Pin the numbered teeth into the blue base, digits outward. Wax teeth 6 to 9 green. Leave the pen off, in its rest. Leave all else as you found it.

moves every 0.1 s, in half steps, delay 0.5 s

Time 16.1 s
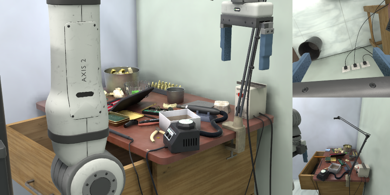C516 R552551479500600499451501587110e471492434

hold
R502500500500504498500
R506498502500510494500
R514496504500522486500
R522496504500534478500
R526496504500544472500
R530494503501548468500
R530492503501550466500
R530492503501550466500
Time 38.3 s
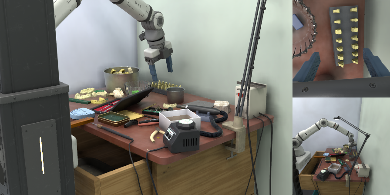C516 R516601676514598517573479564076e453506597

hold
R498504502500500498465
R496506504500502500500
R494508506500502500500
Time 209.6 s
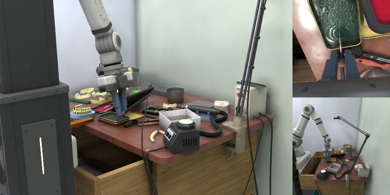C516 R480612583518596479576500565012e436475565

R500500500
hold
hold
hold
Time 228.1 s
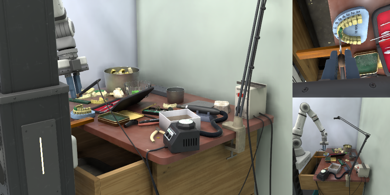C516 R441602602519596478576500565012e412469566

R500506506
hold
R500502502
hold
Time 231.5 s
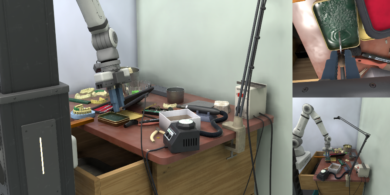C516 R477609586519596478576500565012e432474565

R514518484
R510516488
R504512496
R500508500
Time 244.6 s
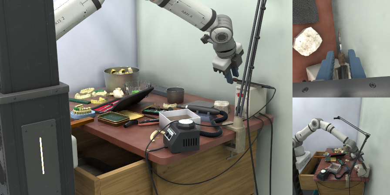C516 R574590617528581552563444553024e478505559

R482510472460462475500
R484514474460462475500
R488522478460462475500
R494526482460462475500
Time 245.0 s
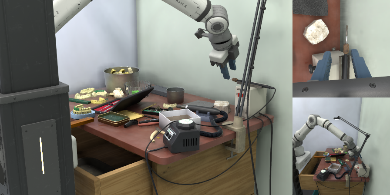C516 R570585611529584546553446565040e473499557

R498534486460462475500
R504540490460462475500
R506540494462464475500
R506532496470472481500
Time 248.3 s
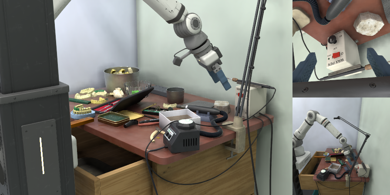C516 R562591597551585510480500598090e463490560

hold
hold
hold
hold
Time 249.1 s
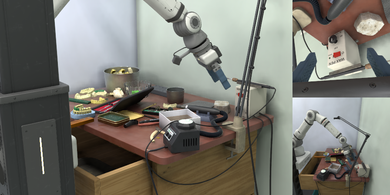C516 R562591597551585510480500598090e462489560

hold
hold
hold
hold
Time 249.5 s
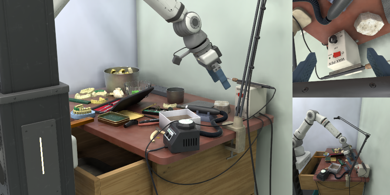C516 R562591597551585510480500598090e462489560

done
